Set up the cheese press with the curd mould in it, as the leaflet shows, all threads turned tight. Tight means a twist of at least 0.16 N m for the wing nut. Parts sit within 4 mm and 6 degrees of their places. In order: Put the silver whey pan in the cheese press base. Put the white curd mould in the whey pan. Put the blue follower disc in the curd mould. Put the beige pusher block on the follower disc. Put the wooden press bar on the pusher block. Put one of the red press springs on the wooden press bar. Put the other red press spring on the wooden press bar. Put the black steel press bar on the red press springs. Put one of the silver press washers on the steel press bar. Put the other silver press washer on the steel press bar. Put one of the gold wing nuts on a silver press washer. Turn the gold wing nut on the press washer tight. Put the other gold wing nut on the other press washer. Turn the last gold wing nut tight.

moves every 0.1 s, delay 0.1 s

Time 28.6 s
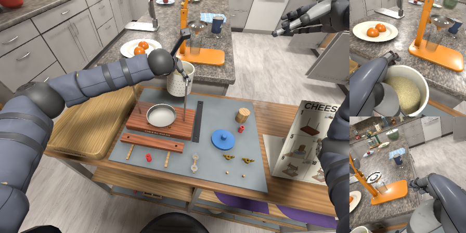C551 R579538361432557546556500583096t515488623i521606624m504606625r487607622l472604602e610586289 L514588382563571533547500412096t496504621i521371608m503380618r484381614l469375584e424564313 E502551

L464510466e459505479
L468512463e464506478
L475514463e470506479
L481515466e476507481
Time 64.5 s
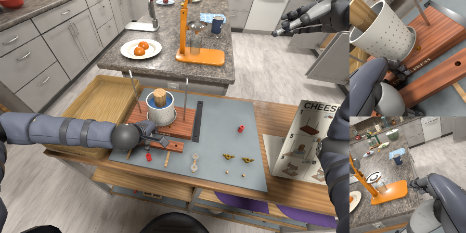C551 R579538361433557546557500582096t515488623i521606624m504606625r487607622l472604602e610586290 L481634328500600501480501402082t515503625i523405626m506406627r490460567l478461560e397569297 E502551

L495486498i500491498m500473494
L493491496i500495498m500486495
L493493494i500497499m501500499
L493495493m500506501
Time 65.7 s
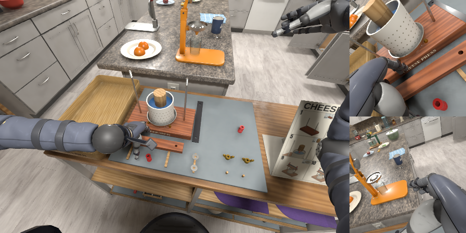C551 R579538361433557546557500583096t515488623i521606624m504606625r487607622l472604602e610586290 L474628322500600500480500402096t515512623i523394624m506393625r490460567l478461560e389564290 E502551

L499500499
hold
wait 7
L500506501
L501511503
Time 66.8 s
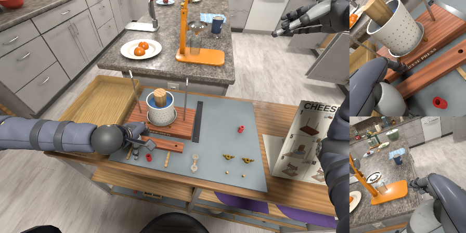C551 R579538361433557546557500583096t515488623i521606624m504606625r487607622l472604602e610586290 L473628321500600500480500402096t515512623i523394624m506393625r490460567l478461560e389564290 E502551

L501510503
L500507501
L500508499
L500509500
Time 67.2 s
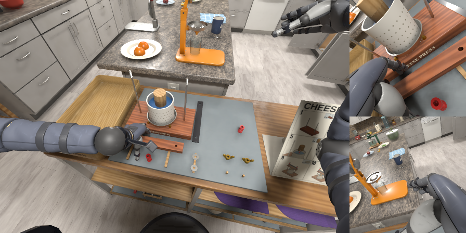C551 R579538361433557546557500582096t515488623i521606624m504606625r487607622l472604602e610586289 L474632322500600500480500402096t515512623i523394624m506393625r490460567l478461560e389566290 E502551

L500508500
L500507500
L500505500
L500503499
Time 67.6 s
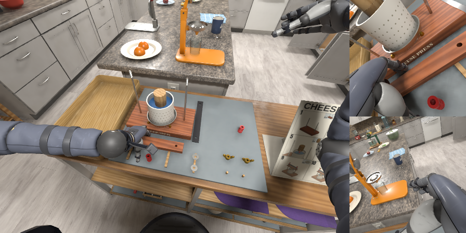C551 R579538361433557546557500582096t515488623i521606624m504606625r487607622l472604602e610586290 L473636322500600500480500402096t515512623i523394624m506393625r490460567l478461560e390568290 E502551

L500501497
L499501495
L498501495
L499501494
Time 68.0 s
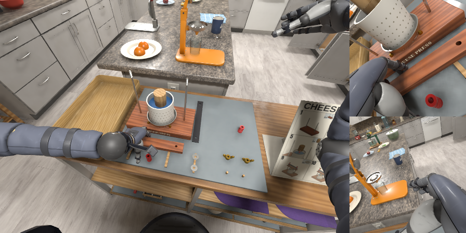C551 R579538361433557546557500583096t515488623i521606624m504606625r487607622l472604602e610586290 L473636321500600500480500402096t515512623i523394624m506393625r490460567l478461560e389569289 E502551

L499501494m500501500
L499500496
L499499499i501501501
L500498502
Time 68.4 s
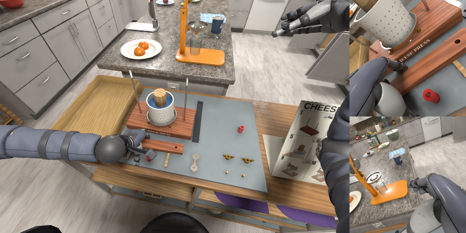C551 R579538361433557546557500583096t515488623i521606624m504606625r487607622l472604602e610586290 L473637319500600500480500402096t515512623i523393624m506393625r490460567l478461560e389569288 E502551

L501500504i500501500
L501503505
L501505503e502499503
L501505502
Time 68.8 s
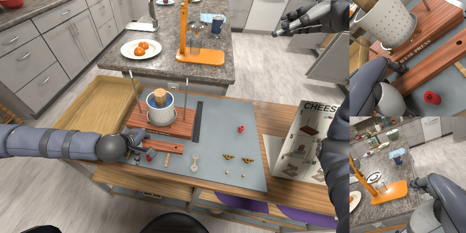C551 R579538361433557546557500582096t515488623i521606624m504606625r487607622l472604602e610586290 L473637320500600500480500402096t515512623i523398625m506394625r490460567l478461560e389569289 E502551

L501505501
L500504500
Li501495498
L499501499i501495498
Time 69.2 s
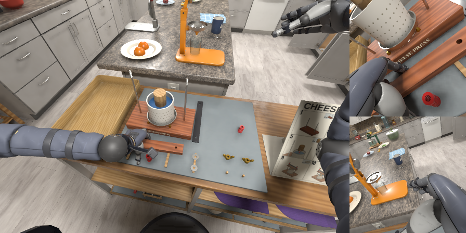C551 R579538361433557546557500582096t515488623i521606624m504606625r487607622l472604602e610586289 L473639321500600500480500402096t515512623i523398626m506394625r490460567l478461560e390570290 E502551

Li501494498
hold
Lt500493502i500500499m500502500
L500500501t500484501i500512501m500511500
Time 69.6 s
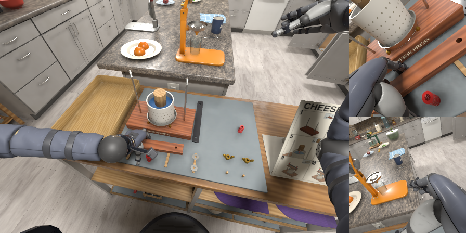C551 R579538361433557546557500583096t515488623i521606624m504606625r487607622l472604602e610586290 L473639321500600500480500402096t515512623i524394624m506394625r490460567l478461560e390570289 E502551

L501500502t500484501i500514501m500512500
L501500502t500489500i500514501m500512500
L500500502t500489500i500499500m500512500
L500499502t500486500m500512500
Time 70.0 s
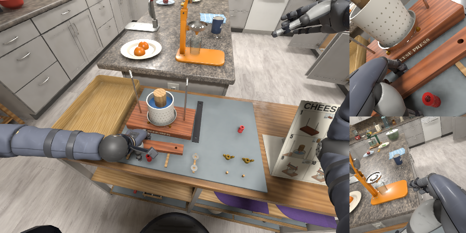C551 R579538361433557546557500582096t515488623i521606624m504606625r487607622l472604602e610586289 L473639321500600500480500402075t515496624i524407625m506406625r490460567l478461560e390570290 E502551

L500499502t500486500i500495500m500512500
Lt500489500m500498500
L501500501t500491500
L501500502t500492500
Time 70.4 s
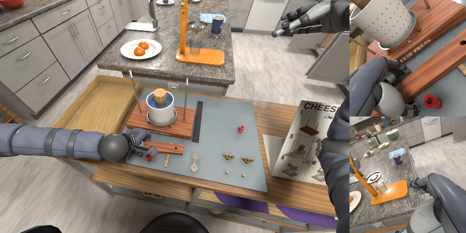C551 R579538361433557546557500582096t515488623i521606624m504606625r487607622l472604602e610586290 L473639322500600500480500402056t515481625i524403625m506418626r490460567l478461560e390570290 E502551

Lt500491500
L500500502t500491500m500499500
L500500502t500498499i500504501m500504500r500500499l501500499
L500500502t501490496i499509501m500509499r500500497l501499498
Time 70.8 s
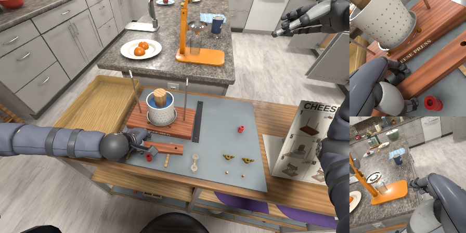C551 R579538361433557546557500582096t515488623i521606624m504606625r487607622l472604602e610586290 L474639323500600500480500402050t515472625i524403625m506411625r490460567l478461560e390570290 E502551

L501500502t502481492i499514501m500514498l501500497
L501500502t503475490i499516500m500516497r500500497l501500497
Lt502479492r500500497l500500497
L500499502t502479492i499510499m500517496r500500497
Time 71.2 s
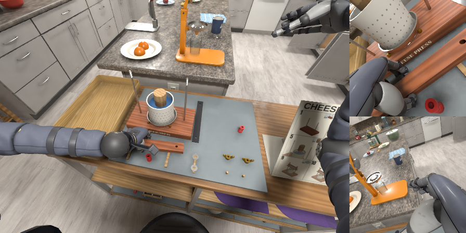C551 R579538361433557546557500582096t515488623i521606624m504606625r487607622l472604602e610586289 L474639324500600500480500402035t516465622i523414626m506416625r490460564l479461557e391570290 E502551

Lr500500497l500500498
L501500502t501477491i500510499m499517496r500500497l501499498
L501500502i500510499l501499498
Lt501476490r500499497l500499498
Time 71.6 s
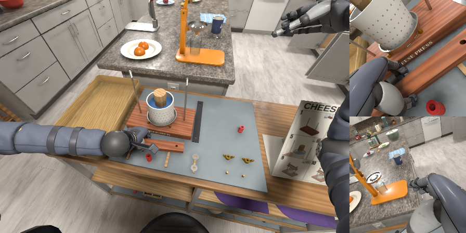C551 R579538361433557546557500582096t515488623i521606624m504606625r487607622l472604602e610586289 L474639325500600500480500402034t516466623i523416626m506417625r490460560l479460554e391570291 E502551

L500499501
L500499502
Lr499499499l500499499
L500500501
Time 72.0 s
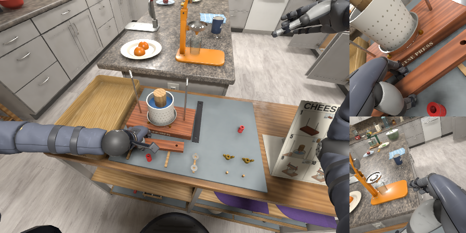C551 R579538361433557546557500583096t515488623i521606624m504606625r487607622l472604602e610586290 L474639325500600500480500402034t516466623i523416626m506417625r490459557l479459552e391570291 E502551

hold
Lr500499499
hold
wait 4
L500490500
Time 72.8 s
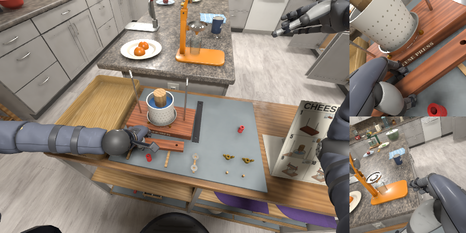C551 R579538361433557546557500583096t515488623i521606624m504606625r487607622l472604602e610586289 L474639326500600500480500402034t516466623i523416626m506417625r490458556l478458551e391570291 E502551

L500480500500501500500
L501469500e497482502
L501461501500501500500e496478502
L500454503500501500500e495476500
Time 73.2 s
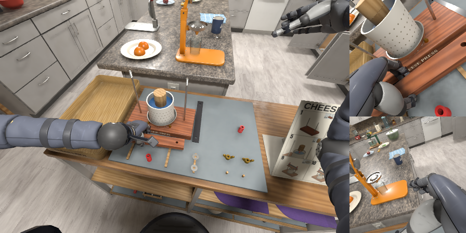C551 R579538361433557546557500583096t515488623i521606624m504606625r487607622l472604602e610586289 L474629326500600500479500402034t516466623i523416626m506417625r490458556l478458551e390565291 E502551

L501451505500501500500e497474501
L501450507500502500500e499473501
L502450509e498474501
Re500501500 L502451512500501500500e501475501
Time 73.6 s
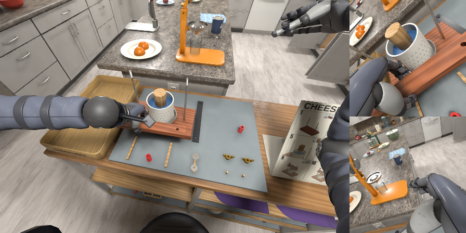C551 R579538361433557546557500583096t515488623i521606624m504606625r487607622l472604602e610586290 L475608328500600500477500403034t516466623i523416626m506417625r490458556l478458551e389554292 E502551

L503452515500501500500e503476503
L504454518500501500500e504479504
L506455521500502499500e509480506
L507457525e511481508
